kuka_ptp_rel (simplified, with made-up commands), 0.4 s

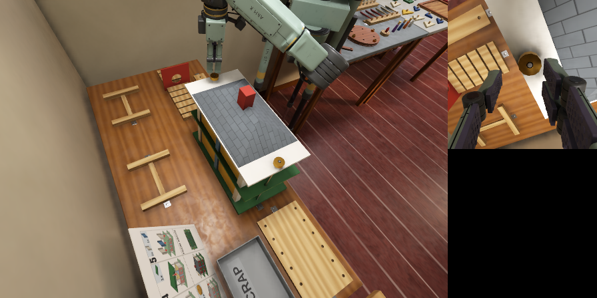R joints -7 112 60 96 62 114 152, 524 -310 339, 0 0 -100, 96 29 0, 44. Torso joints 610. Base. Camera 1119 -164 771, -54 -7 -84, -23 97 7

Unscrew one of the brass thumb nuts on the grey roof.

PTP_REL {A1 -0.22, A2 -0.65, A3 0.33, A4 1.01, A5 0.43, A6 -0.54, A7 0.04}
